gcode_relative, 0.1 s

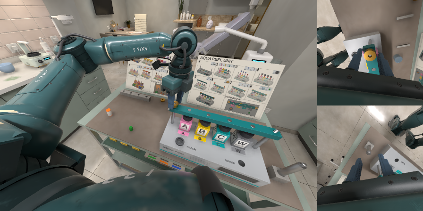R 349 -352 225, 0 0 -100, -76 65 0, 43. L 418 80 203, 0 0 -100, 91 -42 0, 39. Base. Camera 107 30 478, 68 26 -68, 36 -93 0

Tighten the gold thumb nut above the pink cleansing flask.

T2 G91 G1 X0.0 Y0.0 Z0.0 A0.0 B0.0 C12.0 S39.1
